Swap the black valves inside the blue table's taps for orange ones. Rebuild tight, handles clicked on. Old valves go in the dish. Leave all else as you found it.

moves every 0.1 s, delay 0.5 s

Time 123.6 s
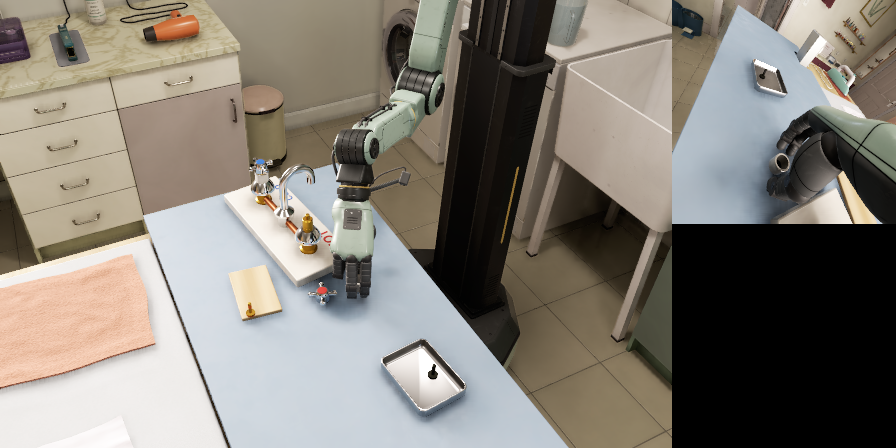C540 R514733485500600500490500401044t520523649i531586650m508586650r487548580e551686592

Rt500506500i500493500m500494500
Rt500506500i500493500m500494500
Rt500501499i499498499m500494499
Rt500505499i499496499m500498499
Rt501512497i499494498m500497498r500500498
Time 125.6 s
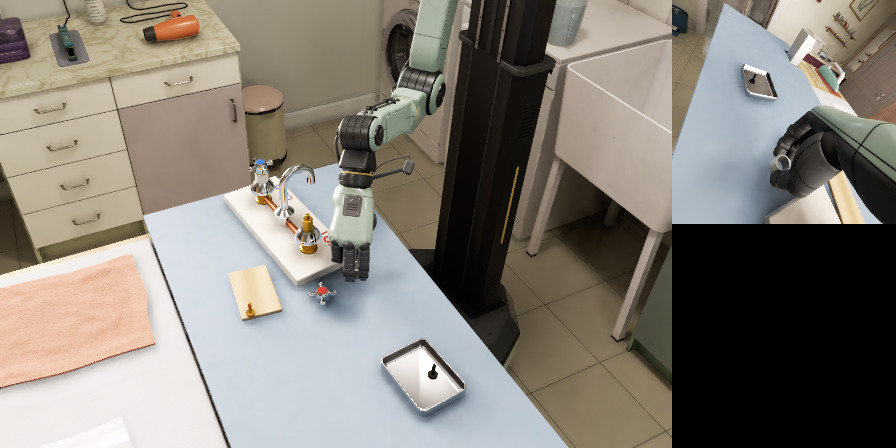C540 R513721486500600499478499402020t519532649i531571650m508573650r487550569e551686592

R466487529500512500500
R470494526500511500500
R476501520501510500500
R486507511501506500500
R496511504
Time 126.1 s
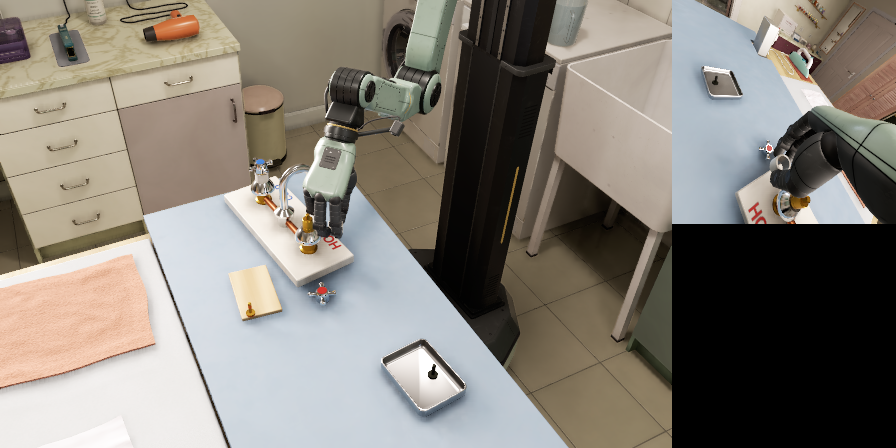C540 R498704499500600500456500410020t519533649i531571651m508573650r487552568e548686593

hold
R501502500
R500500500500500501500
hold
R500500499
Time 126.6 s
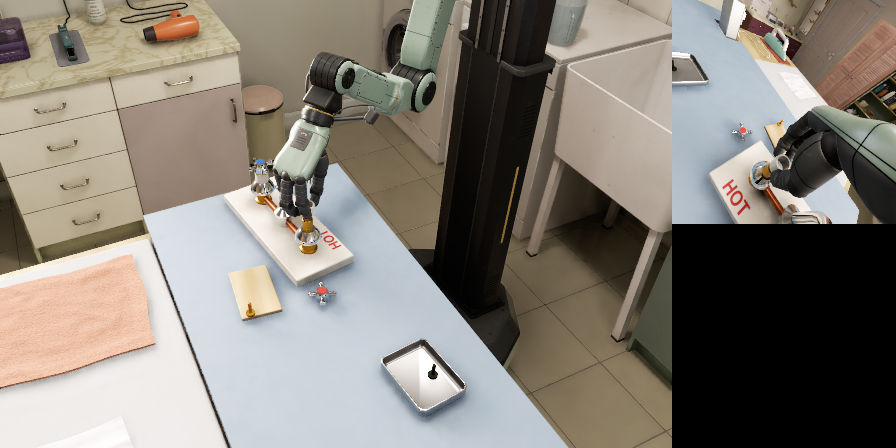C540 R488705508501600500444500417020t519533649i531571651m508573650r487552568e546687597

R500501498
R499502498
R499503499
R499504500
R500505500
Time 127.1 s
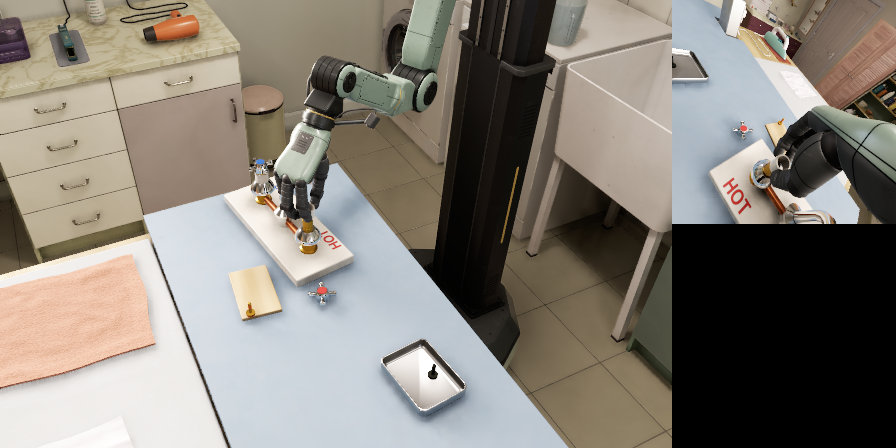C540 R488706507500600500444500417020t519533649i531571651m508573650r487552568e547687597

R500505500
R500505500
R500505500
R500505500
R500505500
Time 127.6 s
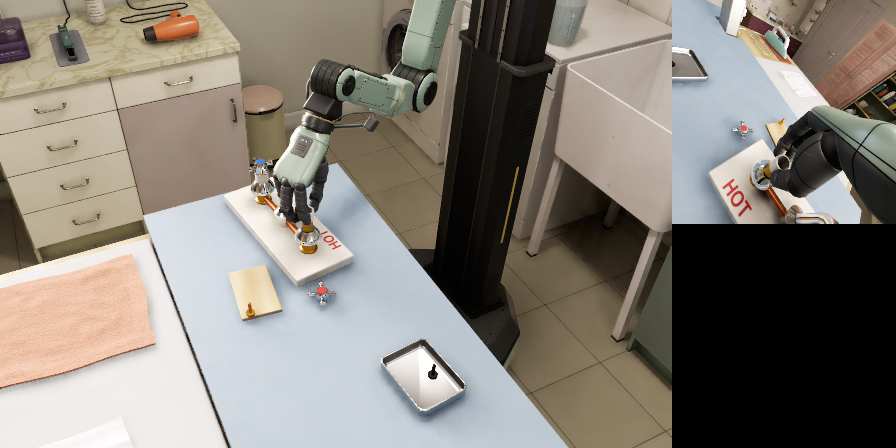C540 R488708507500600500444500417020t519533649i531571651m508573650r487552568e547687597

R500505500
R500505500
R500505501
R500505501
R500503500
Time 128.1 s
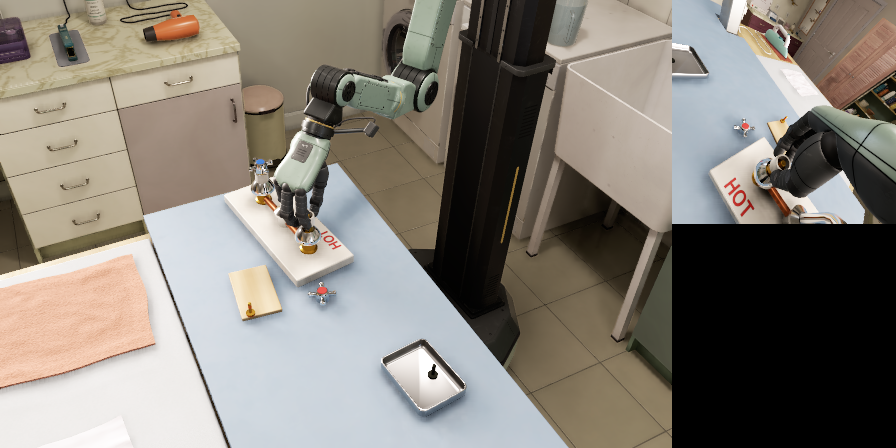C540 R488711507500600500444500417020t519533649i531571651m508573650r487552568e548688598

hold
hold
hold
hold
R501500501t503517496m500493497
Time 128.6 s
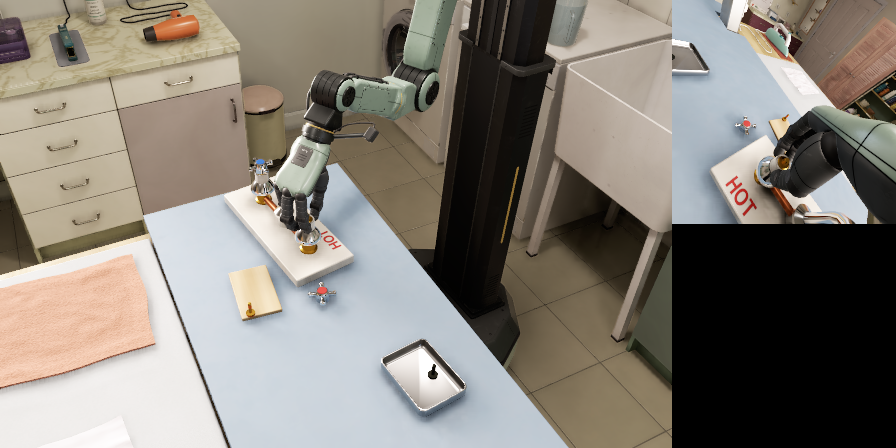C540 R488713507500600500444500417020t519533649i531571651m508573650r487552568e548688599

hold
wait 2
Rt501508498i499495498m500496498
Rt499500500i500499500m499500500
R500501500t500499500i500501500m500501500
hold
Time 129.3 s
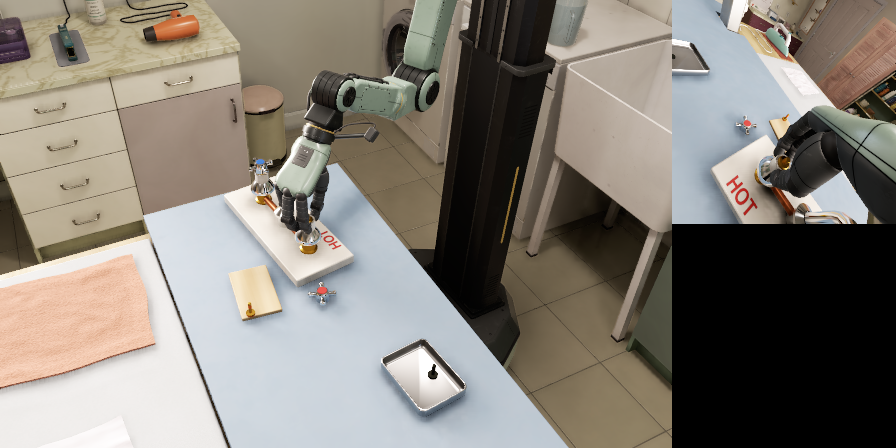C540 R488713507500600500444500417020t520533649i531571651m508573650r487552568e548688599

Rt501500500i500501500m500501500
R500500500t500499500i500501500m500501500
Rt500495500i499505500m500506500r500500501
R500498500t500492500i500512499m500510500r500498505
R500491500t500491500i500514499m500511500r500499506
R500483498t500491500i500513500m500511500r500499506
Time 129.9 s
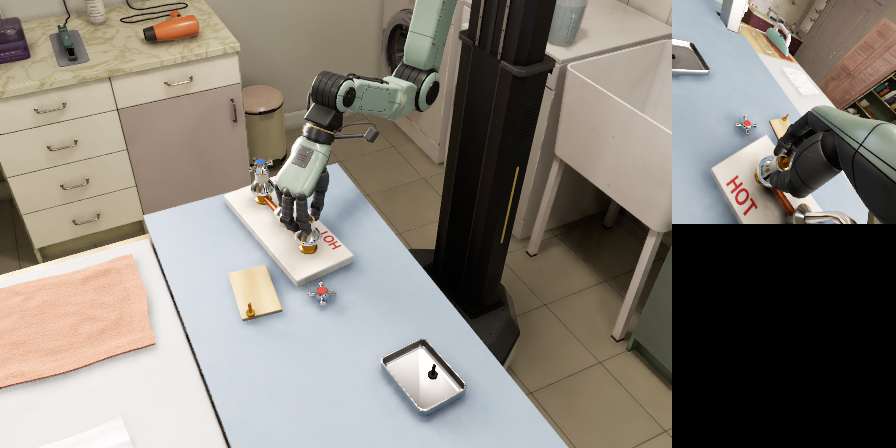C540 R488713507500600500444500417024t519531649i531573651m508574650r487552568e548688599

R502480490500501500500t500493500i500509500m500509500r500499506
R504482480500502500500t500496500r500498505
R507497469501502500500t500500499r500498504
R509514460501503500500
R509523457500503500500t500502500
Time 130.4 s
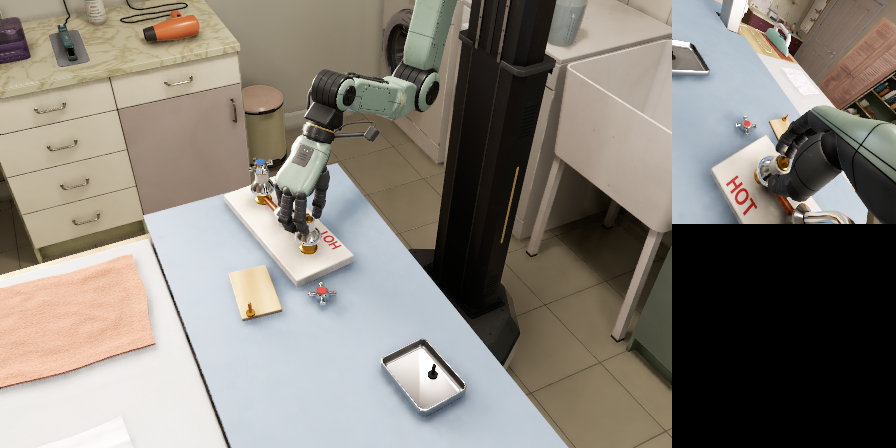C540 R488711507500600500444500417044t519522649i531586650m508585650r487551573e547688598

R509526459499503500500
R508529465499504500500
R507531472499504500500
R504528483499503501500
R502521493499503501500
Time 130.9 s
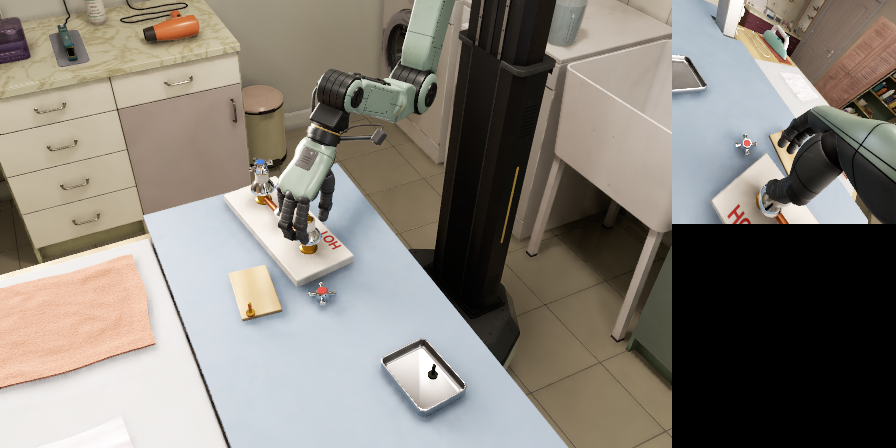C540 R491710492500600501441501420055t519519648i531593650m508593650r487548579e545683586

R501511499
hold
hold
hold
R500507500t500502500i500498500m500498500
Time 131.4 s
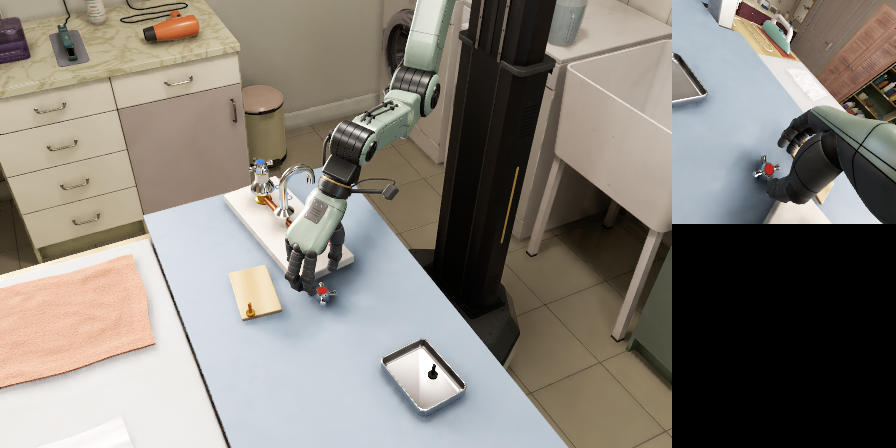C540 R495725476500600501436501424054t519520649i531593650m508593650r487548579e546680579

R500514500t500505500i500494500m500495500
R500515500m500495500
R500511500t500505500i500494500m500495500
R500508500t500504500i500494500m500494500
R500505500t500504500i500494500m500494500
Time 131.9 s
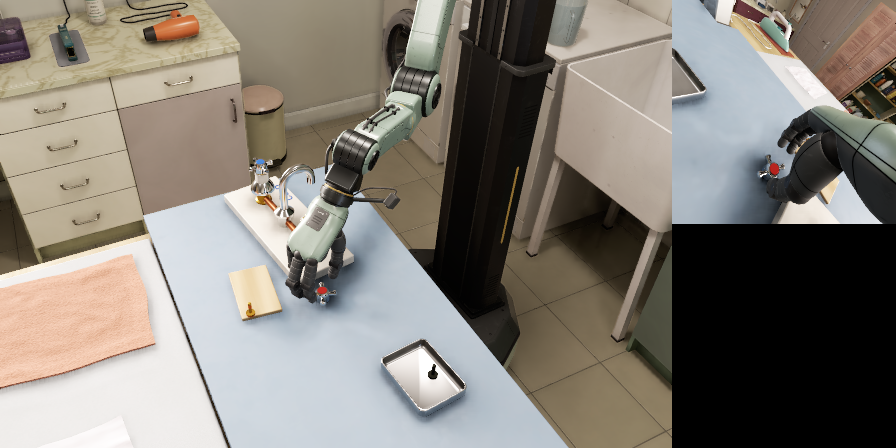C540 R495727476500600500435500424054t519520649i531593650m508593650r487548579e547681580

R500503500t500505500i500494500m500494500
Rt500505500i500494500m500494500
Rt500500499i500499500m500498500
Rt500506499i499497499m500498499r500500499
Rt501513497i499495498m500496498r500500497
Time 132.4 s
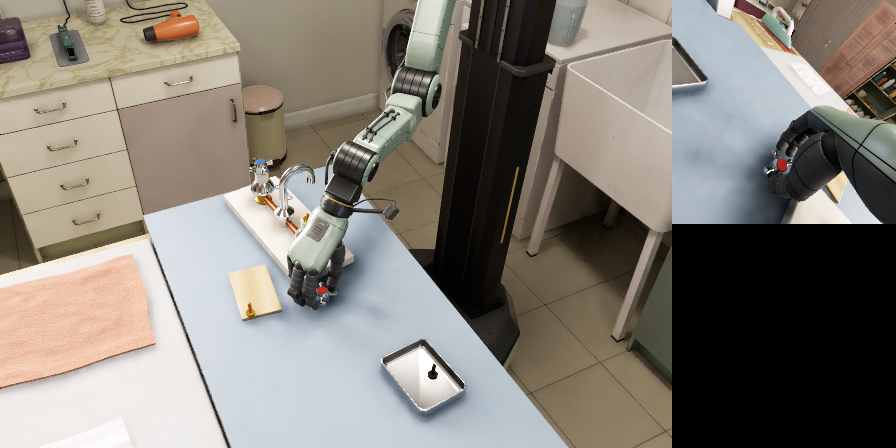C540 R495733476500600500435500424039t520526649i531583650m508584650r487548579e547681580

Rt501518496i499493498m500494497r500500496
Rt501516496i499493498m499493497
R500498500500499500500i499492498m499492497r500500497
R500489500500496500500r500500497
R500477501500494500500r500500497
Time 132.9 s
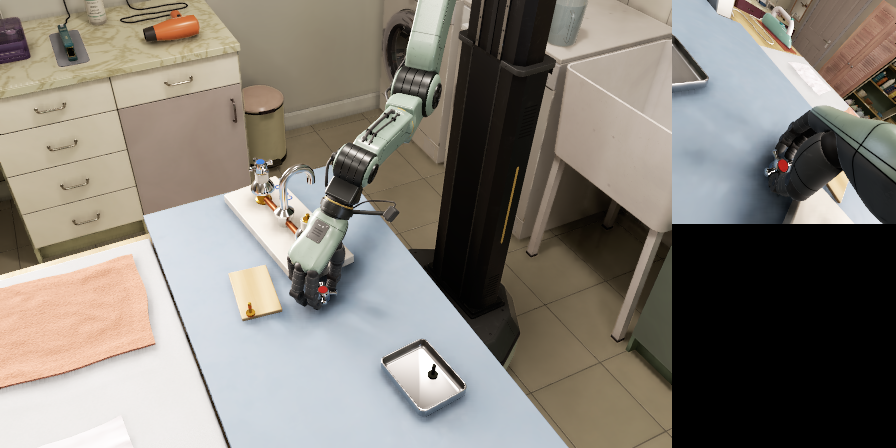C540 R495734476500600500435500424032t519529649i531579650m508580650r487548578e547681580

R499463504500491500500r500501497
R498453508500488500500r500501497
R495451517500487500500
R493456527500487499500r500501497
R491466538500486499500
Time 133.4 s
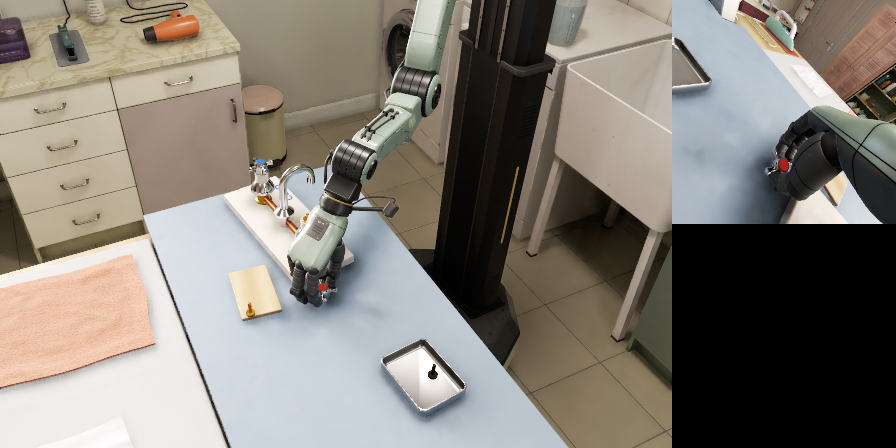C540 R495729476500600500439500421031t519530648i530579650m508580649r487548573e546681580

R489476545501486499500
R489485547501487499500r500502499
R490492542501488500500
R493502528501490500500
R497508512501493499500
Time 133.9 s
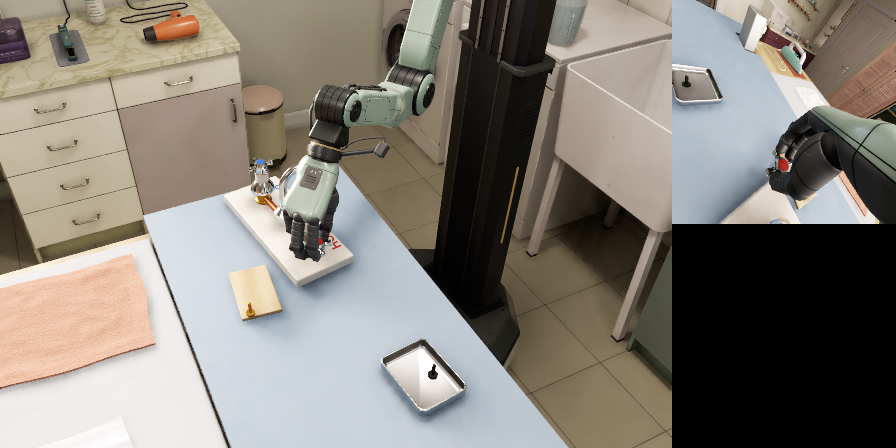C540 R492705488499600499460499408031t519530648i530579650m508580649r487550569e542682585

R499507503
R499503501
hold
hold
hold
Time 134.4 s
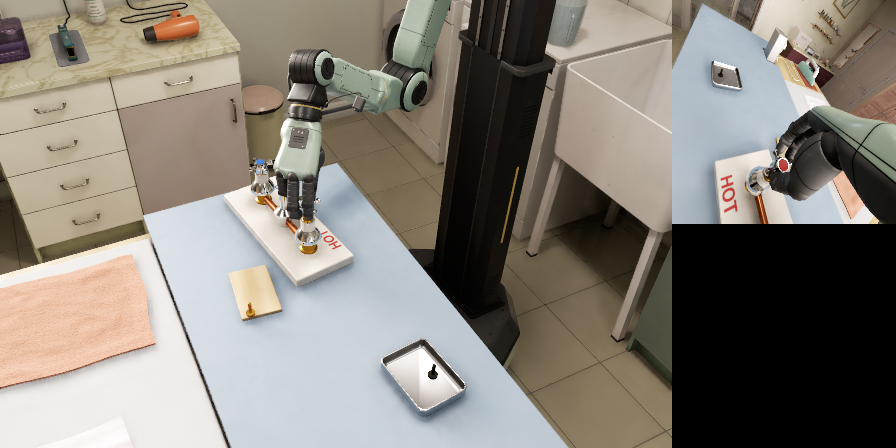C540 R488703506500600499479499402031t519530648i530579650m508580649r487552568e540685594

hold
R501502500
R501503500500499500500
R500504500
R499504500
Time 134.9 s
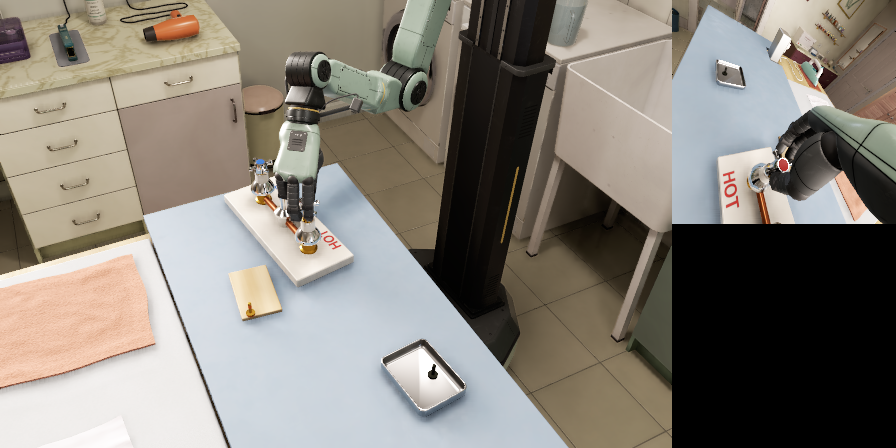C540 R488703506500600500480500402031t519530648i530579650m508580649r487552568e540685594

R500504500
R500504500
R500504500
hold
hold
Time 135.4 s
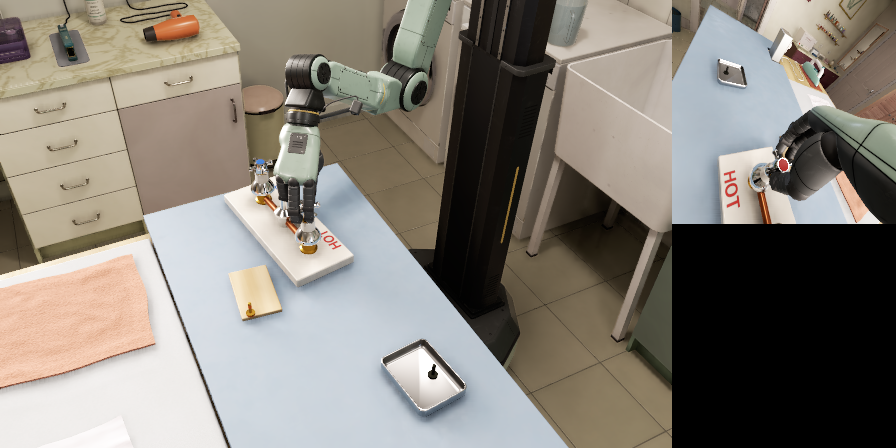C540 R488705506500600500481500402031t519530648i530579650m508580649r487552568e540685594

hold
R500501501t500508499i500496499m500496499
Rt499500500i500499500m500499500
Rt500499500i500501500m500501500
hold
Rt500499500i500501500m500501500
Rt500499500i500501500
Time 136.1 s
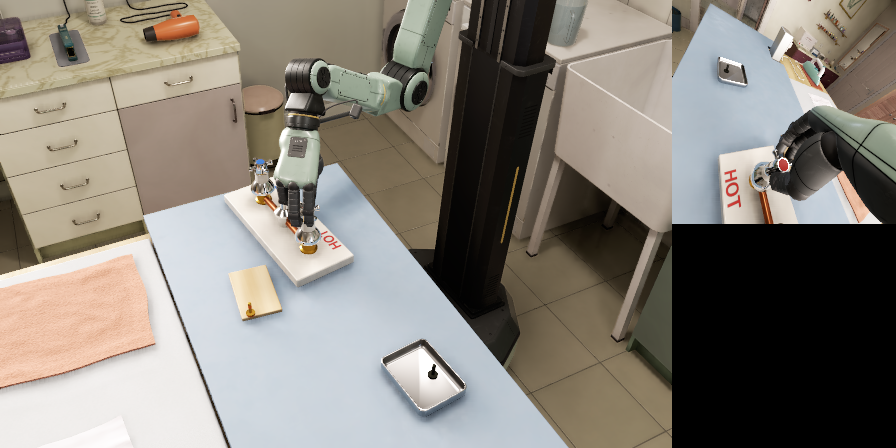C540 R488707506500600500481500402031t519530648i530579650m508580649r487552568e541685595

Rt500495500i500505500m500505500r500500501
R500499500t500494500i500510500m500509500r500498505
R500491500i500508500r500497508
R500483498t500498500i500504500m500503500r500497508
R499483492r500499506
R497487485r500500504
R496496483
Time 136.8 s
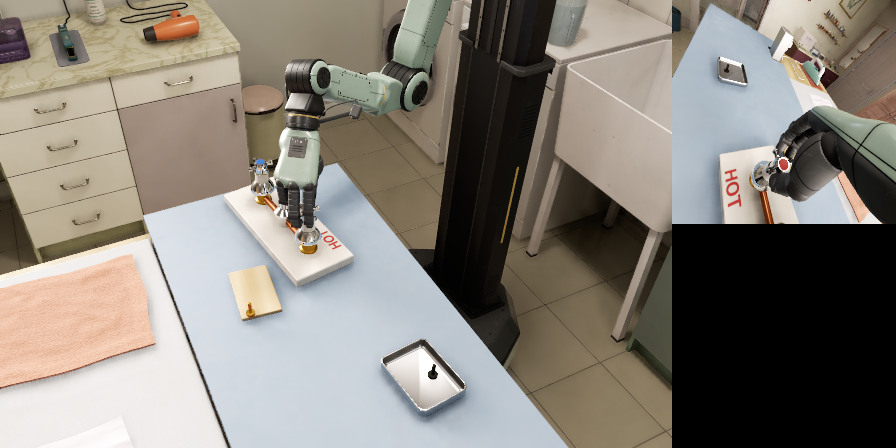C540 R488707506500600500480500402040t519525648i530584650m508585650r487552568e541685595

R497505486
R498508492r500500501
R499509498
R500512501
R500516501t500502500
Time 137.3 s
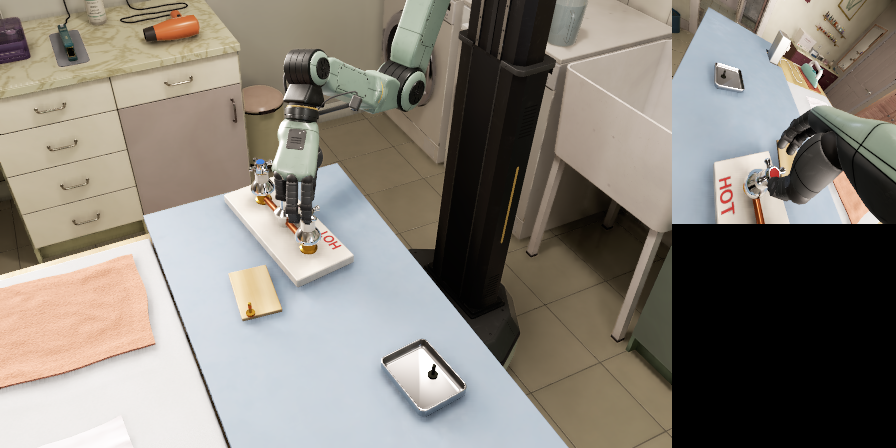C540 R487700502500600500481500402049t519522648i530590650m508590650r487549578e537682589

R500519500
R500522500
R500524500t501501501
hold
R500519500t501501502
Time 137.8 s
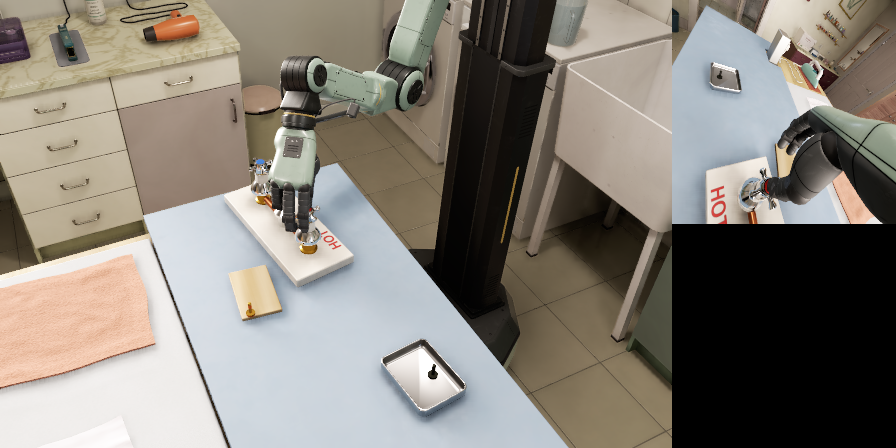C540 R486702499500600500480500402049t519522648i530590650m508590650r487549580e537681588

R500512501
R500503501t501501502
R500495503
R502492511
R504494519t500500499
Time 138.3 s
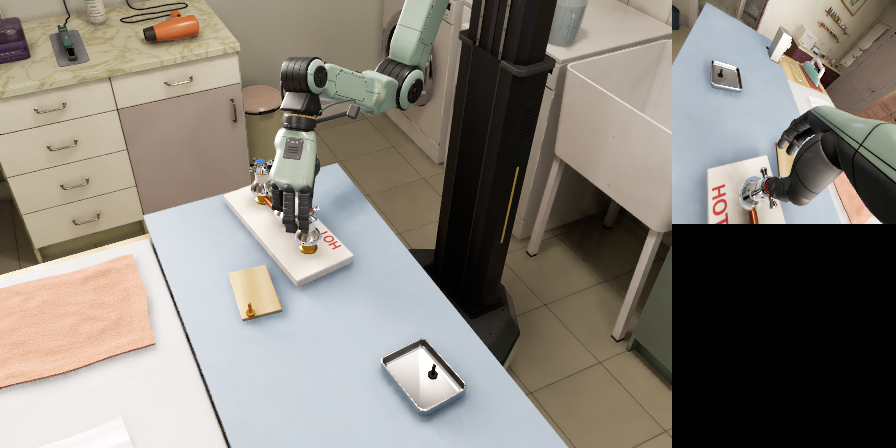C540 R486702499500600502480502402049t519522648i530590650m508590650r487549580e536681587

R505505518t500499499
R503514511
R500518505
R499516501
R500509500
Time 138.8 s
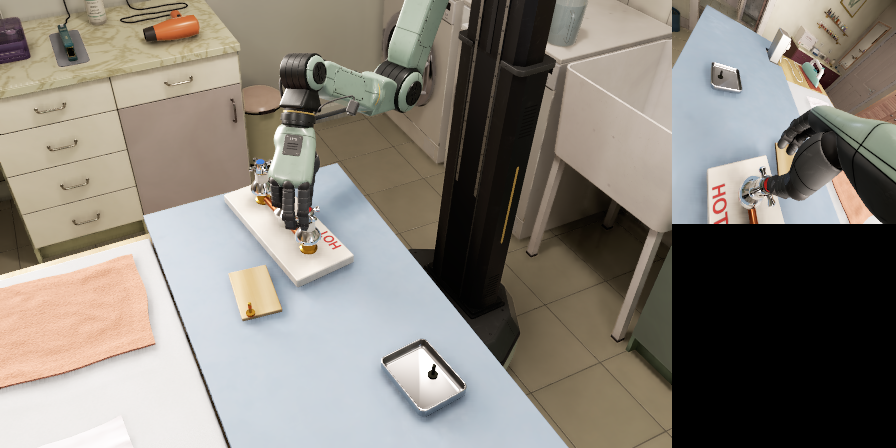C540 R487700502500600501480501402048t520523650i530590650m508590650r487549580e538683591

hold
hold
hold
Rt500502500i500498500m500498500
R500501499t500505500i500494500m500495500
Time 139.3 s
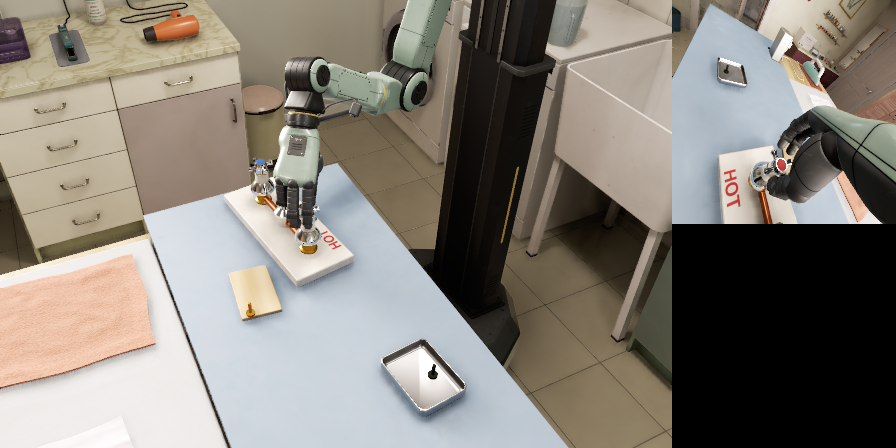C540 R488707506500600500481500402049t520522649i530590650m508590650r487549580e541685595

Rt500505500m500495500
Rt500505500i500494500m500495500
Rt500504500i500494500m500495500
Rt500504500i500494500m500495500
Rt499505500i500494500m500495500
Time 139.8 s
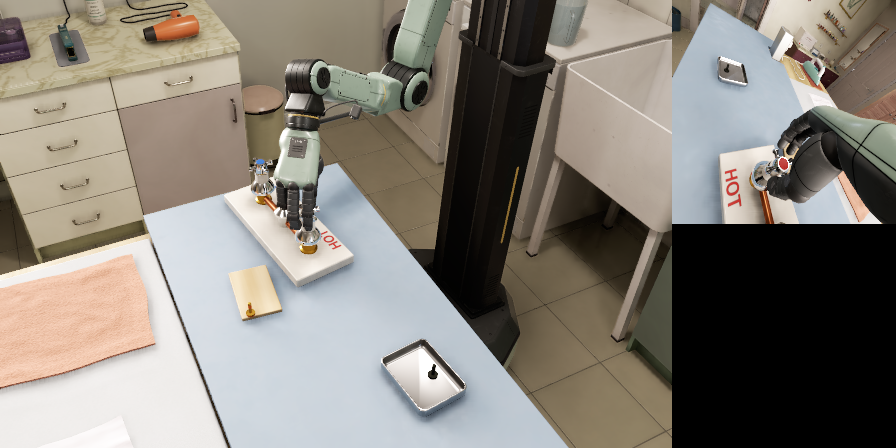C540 R488707506500600500480500402047t520523649i530589650m508589650r487549580e541685595

Rt500503499i500498499m500499499
Rt500508498i500497499m500497499r500500498
Rt501513497i499494498m499495498r500500496
Rt501513497
R500499500t501513497i499492498m500493498r500500496
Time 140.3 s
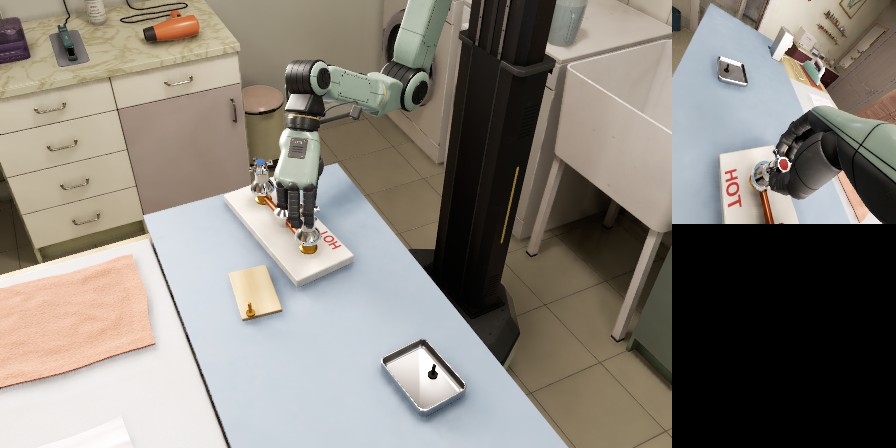C540 R488707506500600500480500402033t520529649i531580650m508582650r487549580e541685595

R500498500m500493498r500500497
Rr500500497
Rr500501497
hold
R500498500r500501497
hold
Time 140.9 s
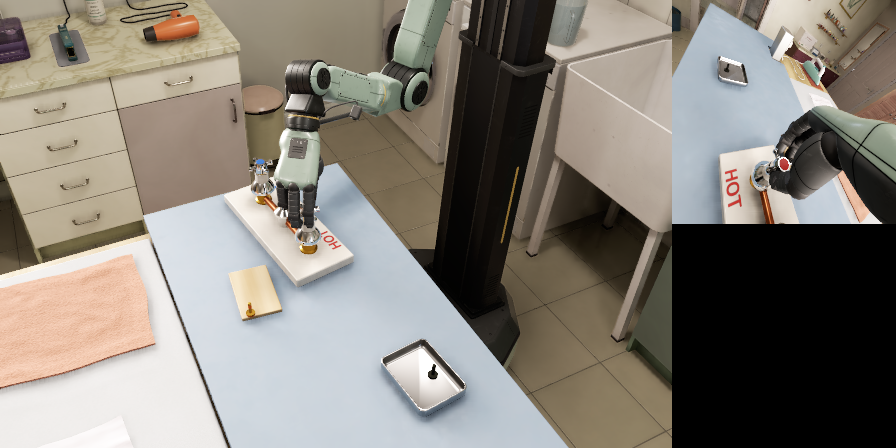C540 R488707506500600500480500402031t520530649i530580650m509581650r487549574e541685595

Rt500510498i500495499m500495498
Rt500503500i500498500m500498500r500500501
R500499500t500499500i500501500m500501500
hold
Ri500501500m500501500
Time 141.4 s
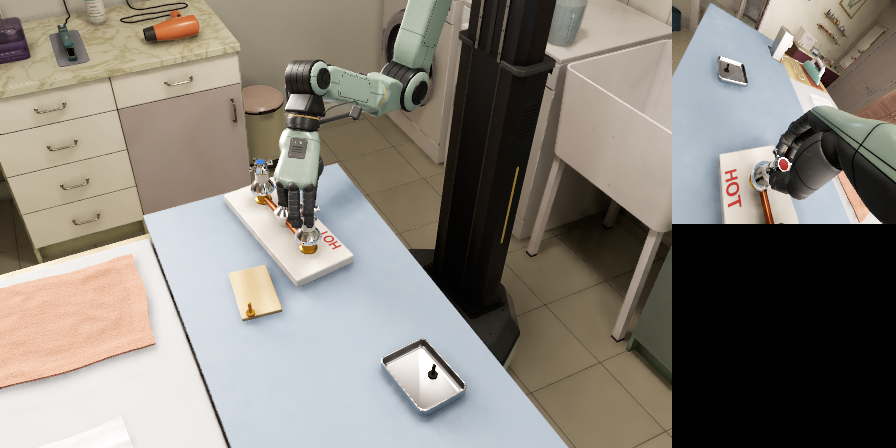C540 R488707506500600500480500402031t520530649i530580650m508581650r487550570e541685595

Rt500500499i500501500m500501500
R500500501t500498500i500503500m500503500
Rt500493500i500508500m500507500r500499503
R500499500t500490500i500510500m500509500r500499506
R500491500t500493500m500508500r500499506
R499480501t500497500r500499505
R496468506
R492461513r500500502
R484468525
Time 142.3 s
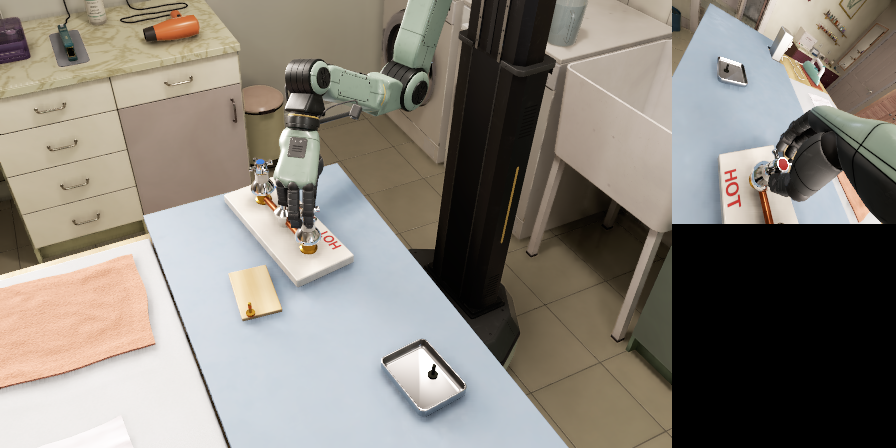C540 R488707506500600500480500402047t520522649i531589650m509589650r487549574e541685595

R476481536r500500501
R472493541
R471502543
R472508543
R473510542
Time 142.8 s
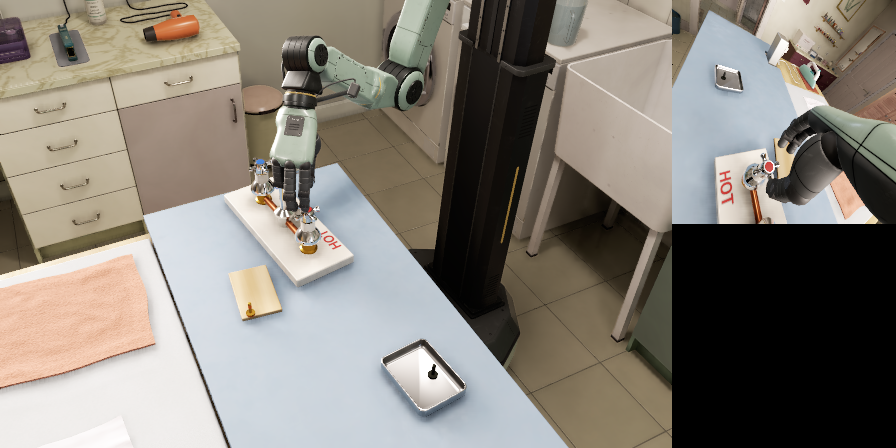C540 R485692510500600499481499402055t520519649i531592650m509593650r487548579e535683593

R474513540
R476516536
R483517524
R491515513
R497509505
